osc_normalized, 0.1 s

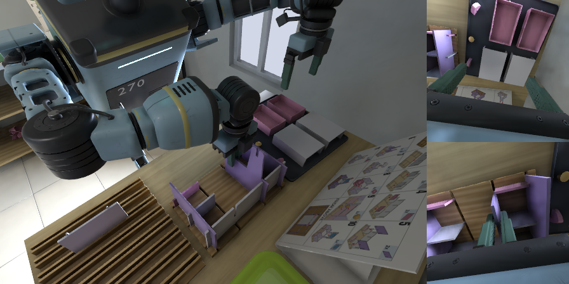R 498 33 853, -1 0 -100, 0 100 0, 12. L 495 292 999, 0 0 -100, 10 99 0, 110. Base. Camera 746 -237 1322, -53 43 -73, 66 75 -4

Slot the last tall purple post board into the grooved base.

[0.000, 0.000, 0.037, 0.000, 0.000, 0.000, 0.78, 0.000, 0.000, 0.000, 0.000, 0.000, 0.000, -1.00, 0.000, 0.000, 0.000]
